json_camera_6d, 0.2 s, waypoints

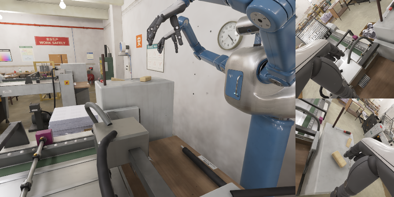R 184 -424 1426, 1 96 26, -100 1 -1, 126, tips 21 -8 177, 30 136 180, 6 141 178, -18 143 173, -40 142 148. L 96 -301 852, 1 96 26, 100 -2 4, 136, tips 21 16 175, 30 -148 177, 6 -149 178, -18 -150 173, -40 -147 146. Camera 1725, -1 -96 -27
{"right": {"position": [0.184, -0.424, 1.426], "rotation": [0.016, 0.264, -0.965, -1.000, 0.015, -0.012], "gripper": 0.126, "thumb": [0.021, -0.008, 0.177], "index": [0.030, 0.136, 0.180], "middle": [0.006, 0.141, 0.178], "ring": [-0.018, 0.143, 0.173], "little": [-0.040, 0.142, 0.148]}, "left": {"position": [0.096, -0.301, 0.852], "rotation": [-0.043, -0.264, 0.964, 0.999, -0.018, 0.040], "gripper": 0.136, "thumb": [0.021, 0.016, 0.175], "index": [0.030, -0.148, 0.177], "middle": [0.006, -0.149, 0.178], "ring": [-0.018, -0.150, 0.173], "little": [-0.040, -0.147, 0.146]}}

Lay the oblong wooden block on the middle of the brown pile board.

{"right": {"position": [0.147, -0.394, 1.443], "rotation": [-0.065, 0.267, -0.962, -0.998, -0.008, 0.066], "gripper": 0.112, "thumb": [0.021, 0.002, 0.177], "index": [0.030, 0.136, 0.178], "middle": [0.006, 0.131, 0.178], "ring": [-0.018, 0.132, 0.173], "little": [-0.040, 0.138, 0.150]}, "left": {"position": [0.095, -0.301, 0.853], "rotation": [-0.044, -0.265, 0.963, 0.999, -0.018, 0.040], "gripper": 0.136, "thumb": [0.021, 0.016, 0.175], "index": [0.030, -0.148, 0.177], "middle": [0.006, -0.149, 0.178], "ring": [-0.018, -0.150, 0.173], "little": [-0.040, -0.147, 0.146]}}
